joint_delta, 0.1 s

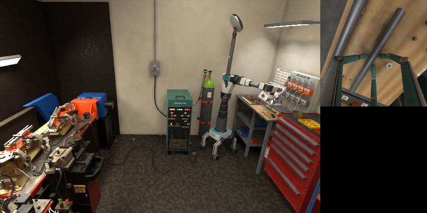R joints 75 93 -87 108 -94 77 43, 370 -468 875, 0 0 -100, -89 46 0, 39, tips 0 -30 200, 21 12 199, -21 12 199. Torso joints 362. Base. Camera -2081 -1893 1830, 43 83 -36, 89 -46 0

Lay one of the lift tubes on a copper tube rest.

R500500500500500500500495t500500500i496498500m504498500 B500500500
